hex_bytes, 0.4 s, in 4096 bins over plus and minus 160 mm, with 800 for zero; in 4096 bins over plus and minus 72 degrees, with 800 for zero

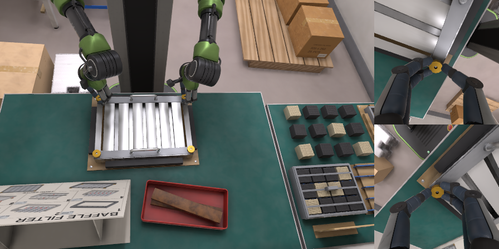R -202 823 506, 2 100 -2, 84 -3 -54, 15, tips 0 -17 144, 12 15 146, -12 15 146. L 108 823 539, 0 100 -3, -36 3 93, 15, tips 0 17 144, 12 -16 147, -12 -14 146. Base. Camera 877, 12 88 45, 99 -14 0

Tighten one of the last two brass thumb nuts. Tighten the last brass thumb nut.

80F80080180F7F2D2DFFC8008008008008008008008008007ED7F780080081AD2CFFC800800800800800800800800800800800800
